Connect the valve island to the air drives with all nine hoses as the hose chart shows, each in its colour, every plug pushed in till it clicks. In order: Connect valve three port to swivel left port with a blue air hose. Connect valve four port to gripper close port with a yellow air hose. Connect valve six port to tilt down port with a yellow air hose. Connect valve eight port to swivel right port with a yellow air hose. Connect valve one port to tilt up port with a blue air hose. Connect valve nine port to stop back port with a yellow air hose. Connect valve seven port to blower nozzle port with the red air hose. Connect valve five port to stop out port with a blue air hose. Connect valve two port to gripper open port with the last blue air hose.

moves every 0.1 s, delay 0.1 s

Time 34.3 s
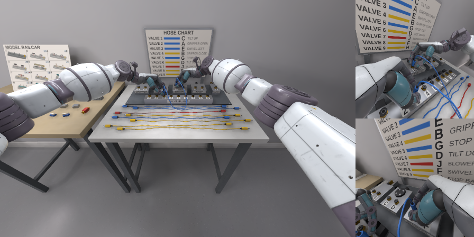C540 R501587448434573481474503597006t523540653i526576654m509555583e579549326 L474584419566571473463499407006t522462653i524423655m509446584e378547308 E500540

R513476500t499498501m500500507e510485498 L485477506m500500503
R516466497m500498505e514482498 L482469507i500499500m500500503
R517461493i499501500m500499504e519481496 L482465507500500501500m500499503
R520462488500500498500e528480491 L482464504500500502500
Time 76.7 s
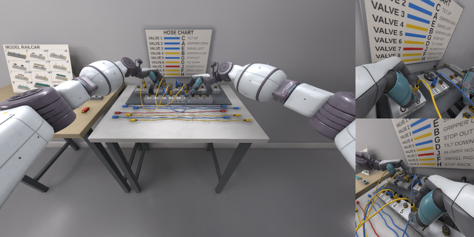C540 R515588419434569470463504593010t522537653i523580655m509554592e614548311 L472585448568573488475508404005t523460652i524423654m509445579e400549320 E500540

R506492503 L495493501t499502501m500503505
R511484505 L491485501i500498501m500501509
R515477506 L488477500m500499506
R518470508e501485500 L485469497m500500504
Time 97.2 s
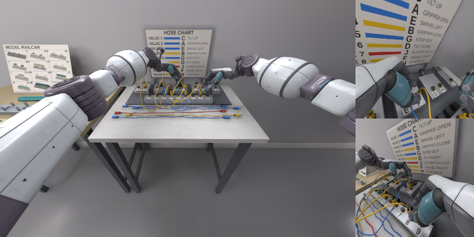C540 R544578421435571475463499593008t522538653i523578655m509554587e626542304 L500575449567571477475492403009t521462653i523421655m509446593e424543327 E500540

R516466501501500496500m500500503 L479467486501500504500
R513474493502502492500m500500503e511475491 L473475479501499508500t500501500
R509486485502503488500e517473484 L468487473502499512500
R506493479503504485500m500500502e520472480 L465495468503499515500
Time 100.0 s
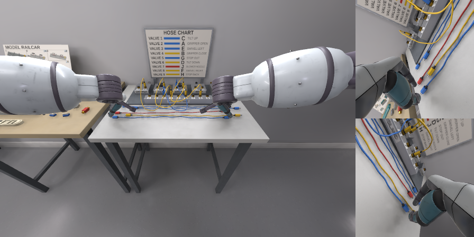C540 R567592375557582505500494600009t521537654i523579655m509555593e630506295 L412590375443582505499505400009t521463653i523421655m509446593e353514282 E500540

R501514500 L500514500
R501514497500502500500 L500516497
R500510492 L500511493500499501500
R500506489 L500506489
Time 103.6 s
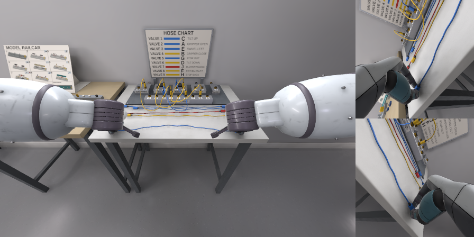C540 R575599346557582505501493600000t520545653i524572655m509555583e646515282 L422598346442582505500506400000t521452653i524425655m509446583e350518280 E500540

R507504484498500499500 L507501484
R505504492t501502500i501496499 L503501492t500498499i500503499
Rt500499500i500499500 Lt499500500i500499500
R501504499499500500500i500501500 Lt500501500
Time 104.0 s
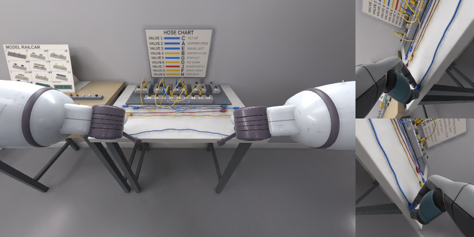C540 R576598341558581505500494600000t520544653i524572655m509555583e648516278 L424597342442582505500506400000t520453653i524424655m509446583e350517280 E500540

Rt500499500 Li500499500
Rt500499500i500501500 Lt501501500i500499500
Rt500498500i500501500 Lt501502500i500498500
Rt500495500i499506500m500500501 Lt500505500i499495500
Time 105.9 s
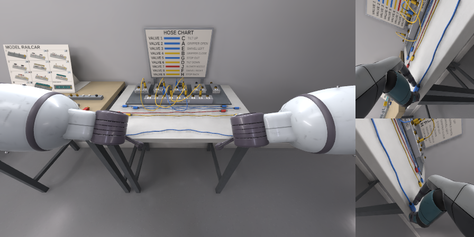C540 R576599340563577512501484599011t521537653i523581656m509554593e644517284 L424598341437577511501515401007t520460653i523419655m509446585e354518285 E500540

R497504496513502491500i500498499 L503504496513498509500m499499504
R497504497512502492500 L503504496512498509500e526499527
R495505497509501493500e472492527 L504505497509498507500m500500503e535479530
R498504497507501494500i500497500e461468530 L503503497507499506500t500499500i500502500m500501504e542461529
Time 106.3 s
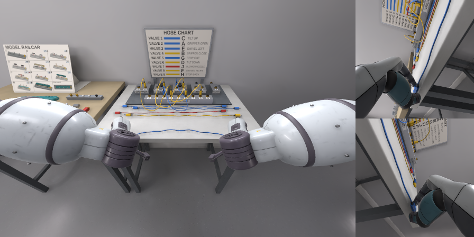C540 R575600339571566522501467594009t521537653i523579655m509555593e636518294 L425599339428566522501533406009t521462653i523421655m508445589e365516296 E500540

R500500498t500499500i500500501e470469520 L500500497m500501503e531469517
R500499497t501506499i501494498m500500499e488486507 Lt501493499i501508498m500501499e514486506
Rt500501501i500498500m499500500e496496502 Lt500500501i500502500m500500501
Rt500500501i500499500m500500501 Lt500499500i500502500m500500501
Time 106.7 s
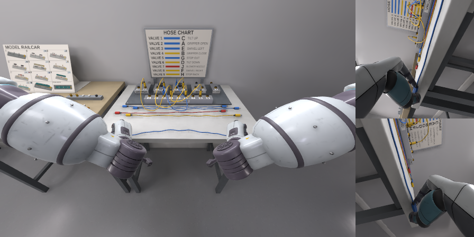C540 R575601338574562525500462593005t521539652i524575654m509555592e628510299 L425599339426562525500537407003t522459652i524425654m508446592e373508301 E500540

Rt501505499i501493499m500500499 L500501500t500493498i501507498m500500498
Rt500502500i500499500m500500501 Lt502484495i503516495m500501496
Rt500504500i500497500 Lt502479493i503520493
Rt500504499i500496499m500499500 Li503519493m500500496
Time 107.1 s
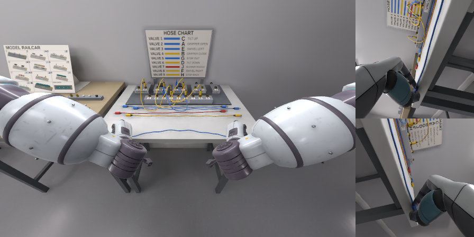C540 R575601338574562525500463593003t522541653i524573654m509555592e628510299 L425599339426562525500537407000t521457652i524428654m509446590e373508301 E500540

Rt501512496i502488496m500499496 Lm500500496
Rt501510497i502490496 Lt504480493m500500496
Rt501508498m500500496 Lt505480493m500500496
Rt502508498m500500496 Lm500500496
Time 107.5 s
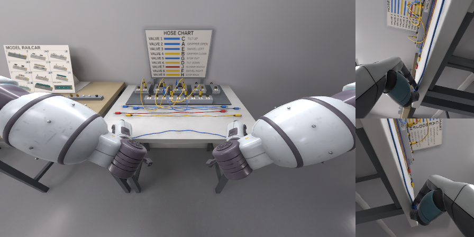C540 R575601338574562525500462593000t521543652i524572654m508554589e628510299 L425599339426562525500537407000t519456652i524429654m509446585e373508301 E500540

Rt502509498i501489497m500500496
Rt503512496i502487496m500500496 Lt506481493m500499497
R500499501t503510497i502490497m500500496 L500499500
R499496501499500501500m500500496 L501495501499500499500
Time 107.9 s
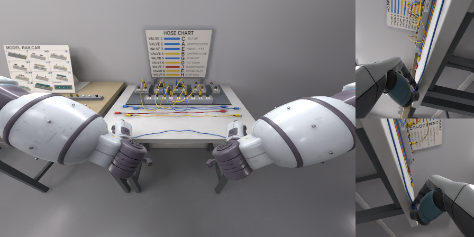C540 R575601338574562525500462593000t521543652i524571654m509554584e628510299 L425599339426562525500537407000t520456652i524429654m509446581e373508301 E500540

R497490503497499503500t502508498i501492497m500500496 L503490502497501497500m500499498
R493481505494498506500m500501497 L505484504495502495500
R488475509493497509500i501491497m500501498e520494478 L506479506493503492500e477495475
R481473518494497511500t502510497i501490497m500502498e520499480 L507475512493504490500e466508470
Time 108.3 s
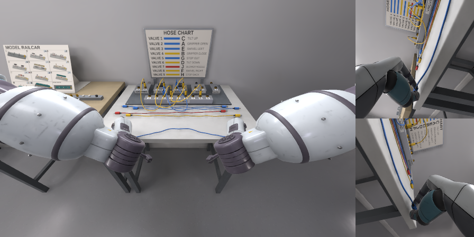C540 R572596340570568522500468595000t521543653i524571654m509555580e633507292 L427594340429567522500532405000t520456652i524429654m509444579e366505294 E500540

R476475526494496514500t503512496i502488496e512496486 L506475518494504487500e464514466
R470475533495495515500t503515495i502486495e504491492 L504476524495505485500e467510466
R467476536496495516500t504517495i503483494e500491497 L504477527495506484500e471513468
R466477537497495517500t504519494i503481493e497493500 L505477528495506483500e474514471
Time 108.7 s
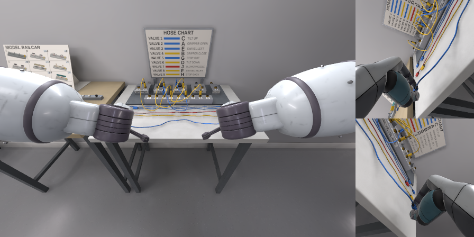C540 R563586350556580520501476597000t521543652i524571654m509556578e636504289 L430585347442579519500524403000t520456652i524429654m509444579e356508284 E500540

R466477538497495517500t504520493i503480492e497495502 L504477528496506483500e480508474
R466476538497495517500t504521493e496497503 L504477529496506483500e483502478
R466477538497495517500e495498505 L505477529496506482500t506481493
R466478538497495517500e494501507 L505478529496506482500
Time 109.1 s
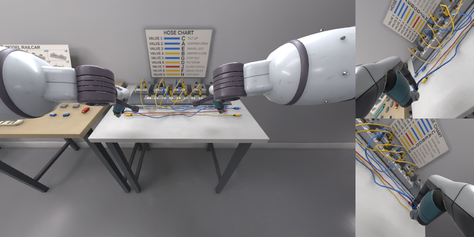C540 R545575368531593517499482598000t520544652i524571654m509556578e632501292 L433575360468593516496516401000t520456652i524429654m509444579e347511273 E500540

R466478538497495517500e492502509 L504478529496506483500
R467478538497495517500e491503510 L504478529495506483500
R467479538497495517500e488503512 L504478529495506482500
R467479538497495517500 L504480530496506482500
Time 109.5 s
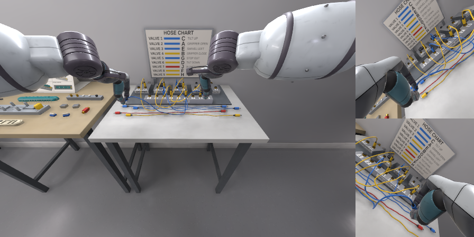C540 R529566384507599513496487599000t520544652i524571654m509556578e627501297 L437566372493599510490509401000t520456652i524429654m509444579e345511271 E500540

R466481539497495517500 L504482530496505483500t507480493
R465488540496495517500 L505487530495505483500
R465494540496495517500e477515522 L506492531495506483500
R464501541496495517500t506520493e476518522 L506499532495506483500
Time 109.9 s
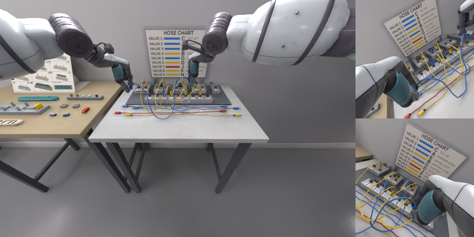C540 R513559401483598506491492599000t520544652i524571654m509556578e618506305 L440558385518598502484505401000t521456652i524429654m509444579e347514275 E500540

R463505542496495517500e472522524 L506503532495506483500
R463507542496496517500 L507505533494505483500e512516521
R463508542496496516500 L507506533494505484500e515517524
R463507542496495516500 L507505532495506484500e517520524
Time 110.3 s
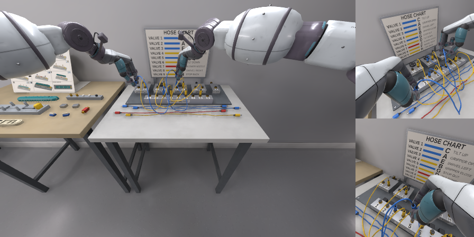C540 R499559416463593498486496599000t521544652i524571654m509556578e608513313 L443558396538592492477502403000t522456652i524429654m509444579e351518281 E500540

R463509542496495516500 L508506531495506484500e519523526
R462508542496496516500 L508505531494505484500
R462509541496496516500 L507507529494505484500
R466515537496497514500 L506513525495504487500
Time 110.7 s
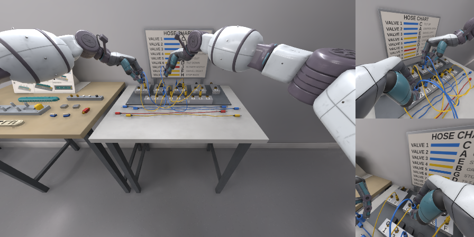C540 R480562436441580487478500597000t521544652i524571654m509556578e581532326 L448561411559578479467499406000t522456652i524429654m509444579e362531296 E500540

R471518531497498512500 L505517520497503490500
R480524520499499508500 L504522512
R488529511500500504500 L502525505499500498500e505514504
R493529506 L502525502e502510502
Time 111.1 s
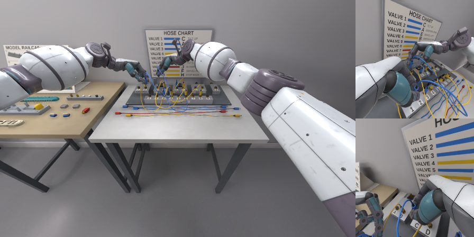C540 R470568446431570481474500597000t521544652i524571654m509556578e564541329 L450567418567569473463500407000t522456652i524429654m509444579e368538301 E500540

R496528504t506520493i503481493 L501523502e502510502
R497520503t505513496i502488496 L501517502e502509501
R498513502t501509498i501492498 L500510501e501503501
R498506500 L500505500e500501500
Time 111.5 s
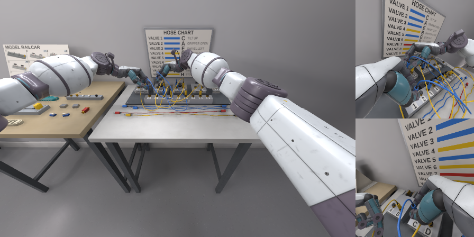C540 R467578448430569481474500597000t521544652i524571654m509556578e558546329 L451576419567569473463499407000t522456652i524429654m509444579e369542302 E500540

hold
R500500500t502510497i502490497
hold
hold
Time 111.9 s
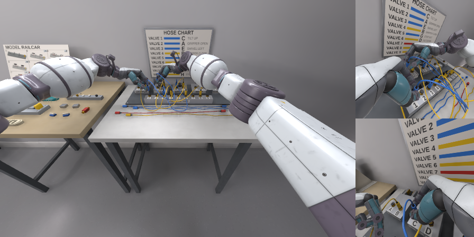C540 R467580448430569482474500597000t520543653i525571655m509556578e558547329 L451577419567569473463499407000t522456652i524429654m509444579e369542302 E500540

hold
hold
hold
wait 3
R499503501497501500500 L501503500501500499500
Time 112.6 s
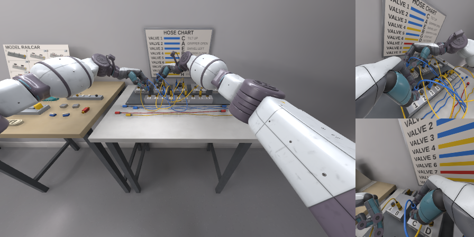C540 R467580448430569482474500597000t520543653i525571655m509556578e558547329 L451577419567569473463499407000t522456652i524429654m509444579e369542302 E500540

R498506502495501500500 L502506501502500499500
R497507501496501500500 L501507501
R499507501 L501506501
L501504500
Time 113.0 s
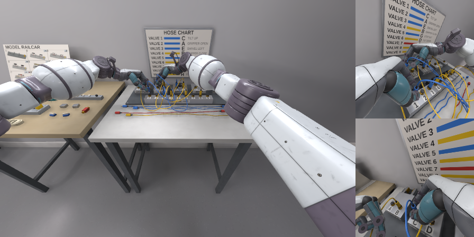C540 R466582449430568479476505597000t520543653i525571655m509556578e554547329 L451579419568569474463501407000t522456652i524429654m509444579e370544302 E500540

hold
R500500500
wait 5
L500501501
R500501500
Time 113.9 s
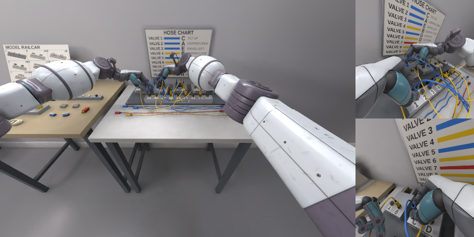C540 R466583449430568479476505597000t520543653i525571655m509556578e553547329 L451580419568569474463501407000t522456652i524429654m509444579e369544302 E500540

R500503500 L500502500t502480494i503519493
R500504500 L500504500
R499505500 L500505500
R499506500 L500505501t504479493i504520492
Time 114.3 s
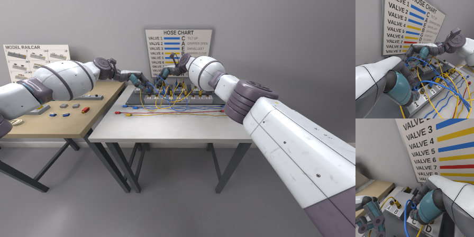C540 R466583449430568479476505597000t520543653i525571655m509556578e553548329 L451581419568569474463501407000t520456652i524429654m509444579e369545302 E500540

R500506500t503513497i502488496 L500506501
R500506501t503515496i502485495 L500507501500500500500
R500506501t503517495i502483494 L500507501
Rt503520494i502481493
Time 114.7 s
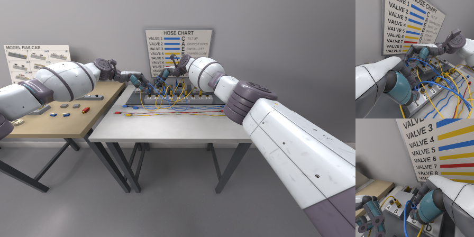C539 R466584449430568479476504597000t520543653i525571655m509556577e553549330 L451581420568569474463502407000t521456652i526430654m509444579e370546303 E500540

Rt504522492i503479491
Rt504523492i504478491
L501506501
Ri504478491 L501502501
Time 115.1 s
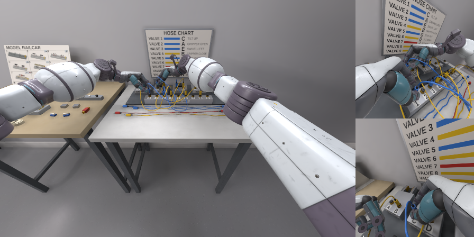C539 R466584449430568479476504597000t519544653i524570654m509556577e553549330 L451581420568569474463502407000t521456652i527430654m509444579e370546303 E500540

L500498501
L500498500
L499498499
L499500499
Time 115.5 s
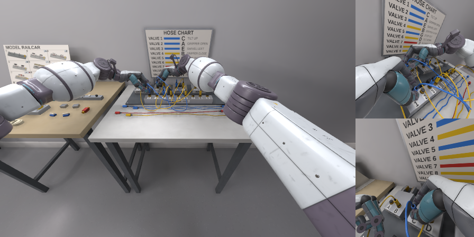C540 R466584449430568479476505597000t519544653i525570655m509557577e553548329 L451580419568569474463502407000t519455652i527429654m509444579e369545302 E500540

L499503500
L500505501
L500505502
L500506501
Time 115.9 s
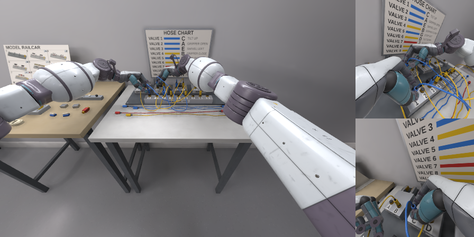C540 R466585449430568479476505597000t519544653i525570655m509557577e553548329 L451581419568569474463502407000t518455652i527430654m509444579e369546302 E500540

L500507501
L500507501
hold
L500507501
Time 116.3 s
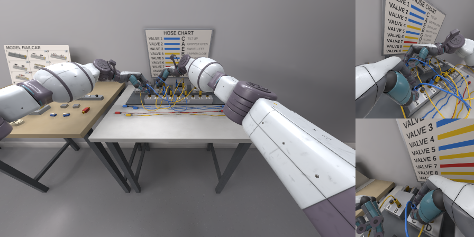C539 R466585449430568479476505597000t519544653i525570655m509557577e553549330 L451581419568569474463502407000t519456652i527430654m509444579e369546302 E500540

hold
hold
L500503501
L500500501e500495501
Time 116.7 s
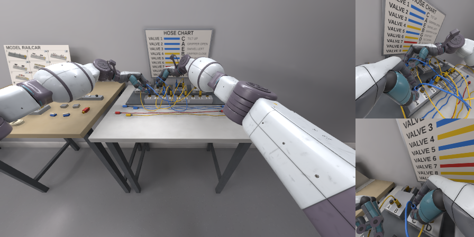C539 R466585449430568479476505597000t519544653i525570655m509557577e553549330 L451581419568569474463502407000t519456652i527430654m509444579e369546302 E500540

L501497502496500502500
L501496503492500503500
L502497503491500504500
L502500503491500504500
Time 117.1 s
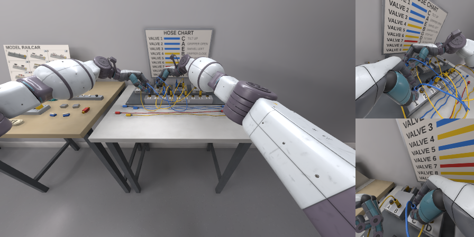C540 R466585449430568479476505597000t519544653i525570655m509557577e553548329 L451580419567568470463496407000t518455652i527430654m509444579e371543303 E500540

L500501502494500503500
hold
hold
L500501501
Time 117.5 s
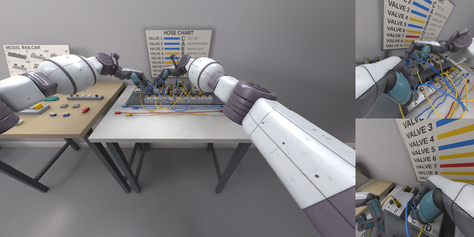C540 R466585449430568479476505597000t519544653i525570655m509557577e553548329 L451580419564568464463486408000t518455652i527430654m509444579e374541306 E500540

hold
hold
L500501502
L500502502
hold
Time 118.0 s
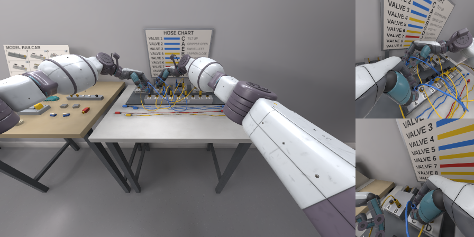C540 R466585449430568479476505597000t519544653i525570655m509557577e553548329 L451580419564568465463486408000t518455652i527430654m509444579e374541306 E500540

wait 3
L500502501
L500501500
L499501499
L499502499
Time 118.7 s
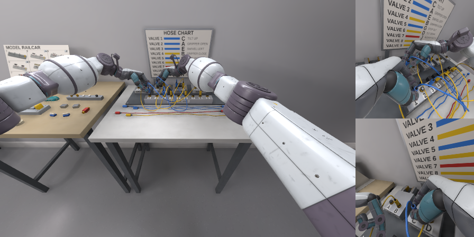C540 R466585449430568479476505597000t519544653i525570655m509557577e553548329 L451580419564568465463486408000t518455652i527430654m509444579e374541306 E500540

L499504500
L500505501
L500506501
L500506500
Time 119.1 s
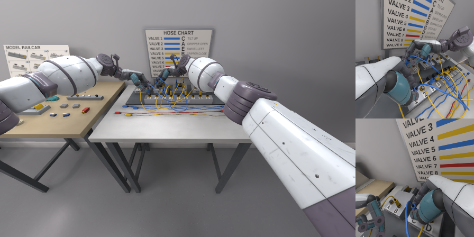C540 R466585449430568479476505597000t519544653i525570655m509557577e553548329 L451581419564568465463487408000t518455652i527430654m509444579e374542306 E500540

L500506500
L500506501
hold
hold
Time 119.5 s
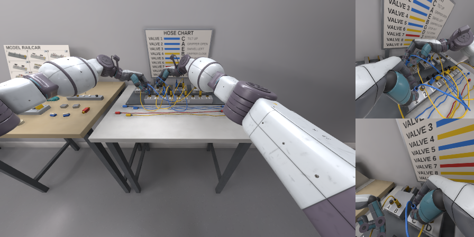C539 R466585449430568479476505597000t519544653i525570655m509557577e553549330 L451582419564568465463487408000t518455652i527430654m509444579e374542306 E500540

hold
R499505502497501498500t506530488i505471487 L501505501498500502500t506473489i503526488
R498506502495502495500t506532487i505470486 L501506501496500504500t506471488i503528487
R498508503496502496500 L501508501
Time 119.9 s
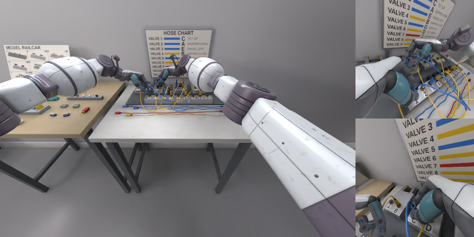C539 R466585449431569478477508597000t519544653i525570654m509557577e550546330 L451582419563569464464485408000t517455652i525430654m509444579e375541307 E500540

R499510502i505470486 L500510501e502499502
R500512502 L500512502e502501502
R500513503 L500514502e501503500
R500515503 L500515502
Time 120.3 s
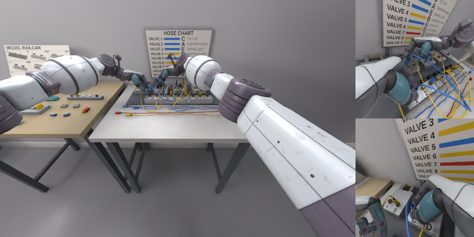C539 R466586450432570478478510597000t519544653i526570655m509556577e547546330 L451583420562569463464483408000t518455652i526430654m509444579e376541308 E500540

R500517503 L500515502
R500518504 L500517502
R500519504 L500517502
R500519503 L500515502
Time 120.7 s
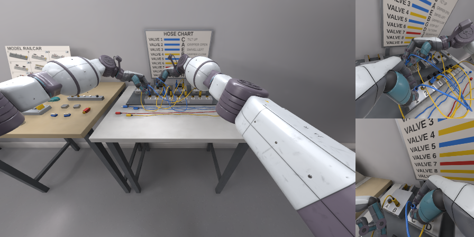C539 R466587450432570478478510597000t520544653i526569654m509557577e546547331 L451584420562569463464483408000t518455652i526430654m509444579e376541309 E500540

L500514502
hold
hold
Lt506475491i503523490
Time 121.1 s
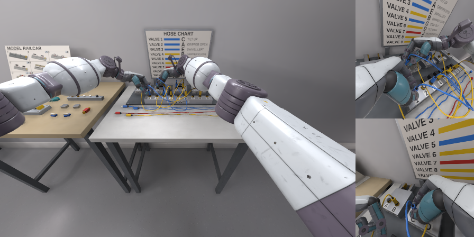C539 R466588450433570477478510597000t521544653i526569655m509557577e545547330 L451584420562569463464483408000t518455652i526430654m509444579e376542309 E500540

L500514502t505479493i502520492
L501515502t504481494i500518493
L502515502t503483494i499516494
Lt504484495i501515495
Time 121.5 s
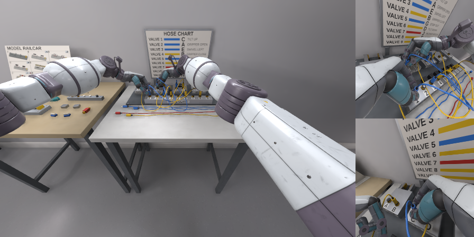C539 R466588450433570478478510597000t521544653i526570655m509557578e545547330 L451584420562569463464484408000t518456652i525430654m509444579e376542309 E500540

Lt505484495i502513495
Lt504485496i502513496
Li502512496
R499514503 L500514501t503486496
R499509503 L501509501
R500504503m500499501 L501504501i501511496
